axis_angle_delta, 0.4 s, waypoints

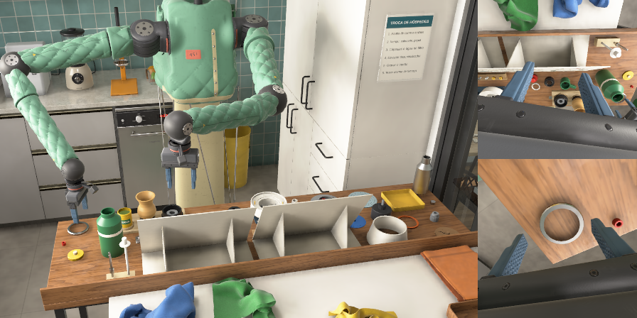R 482 -587 881, 0 0 -100, 95 -31 0, 92. L 918 -211 1233, 0 0 -100, -27 -96 0, 64. Base. Camera 2303 -352 2081, -85 20 -48, 23 97 1

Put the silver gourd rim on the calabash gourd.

right position: -0.2 -2.1 -3.6; rotation: -0.11 -0.09 -0.99 1.6; gripper: 10.5
left position: 0.1 0.0 0.0
base: 0.0 0.0 0.0
